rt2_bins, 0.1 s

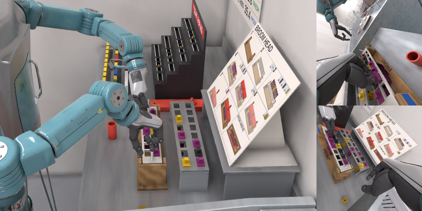R 490 -263 203, 0 0 -100, 90 43 0, 9, tips 15 30 124, 16 64 125, 6 44 74. L 494 60 118, 30 -5 -95, -2 100 -5, 0, tips 15 -37 124, 16 -59 125, 7 -45 63. Base. Camera 461 -1185 899, 5 85 -52, 100 -5 2

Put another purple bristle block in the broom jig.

0 128 128 128 128 128 128 231 128 128 128 128 128 128 128 128 128 128 128 128 128 128 128 255 128 128 128 128 128 128 128 128 128 128 128 128
